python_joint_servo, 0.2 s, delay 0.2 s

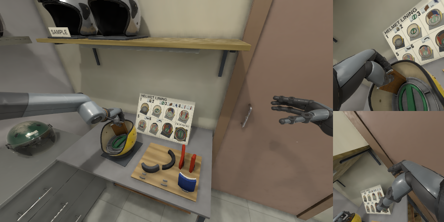R joints -8 39 47 131 89 -63 57, 477 -394 384, 46 86 -23, 89 -45 10, 96, tips 17 -13 122, 29 106 123, 6 107 125, -18 107 121. L joints 105 71 -121 86 -99 18 -135, 689 246 169, 23 -5 -97, -97 11 -24, 8, tips 17 -34 123, 25 -59 124, 6 -57 125, -14 -43 56. Torso joints 582. Base. Camera 139 -2 611, 83 -2 -55, -2 -100 0
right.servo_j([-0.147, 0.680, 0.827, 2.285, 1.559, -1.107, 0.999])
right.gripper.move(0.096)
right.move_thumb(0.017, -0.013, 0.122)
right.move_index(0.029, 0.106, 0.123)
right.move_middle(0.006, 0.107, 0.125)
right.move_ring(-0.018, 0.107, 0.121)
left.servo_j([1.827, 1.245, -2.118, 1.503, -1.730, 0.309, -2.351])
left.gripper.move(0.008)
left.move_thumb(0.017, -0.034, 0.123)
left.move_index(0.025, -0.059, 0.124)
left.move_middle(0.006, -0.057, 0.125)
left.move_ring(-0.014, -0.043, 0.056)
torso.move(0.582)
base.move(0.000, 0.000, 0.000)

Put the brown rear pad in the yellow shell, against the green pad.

right.servo_j([-0.147, 0.679, 0.826, 2.285, 1.559, -1.107, 0.999])
left.servo_j([1.819, 1.234, -2.090, 1.522, -1.908, 0.373, -2.134])
left.gripper.move(0.000)
left.move_thumb(0.018, -0.044, 0.120)
left.move_index(0.025, -0.055, 0.122)
left.move_middle(0.006, -0.051, 0.122)
left.move_ring(-0.013, -0.043, 0.056)
